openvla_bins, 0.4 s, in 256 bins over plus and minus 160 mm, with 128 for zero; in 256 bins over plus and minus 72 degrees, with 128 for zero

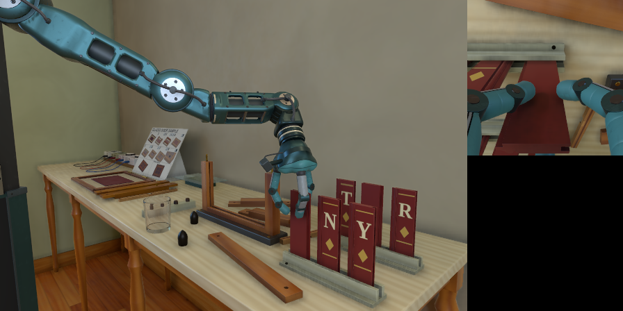R 145 124 744, 6 99 16, -17 -15 98, 26, tips 0 -20 152, 19 11 152, -19 11 152. Base. Camera 364, -2 -99 -13

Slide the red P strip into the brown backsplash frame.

128 128 128 128 128 128 21 128 133 128 124 125 128 132 125 128 128 128 128
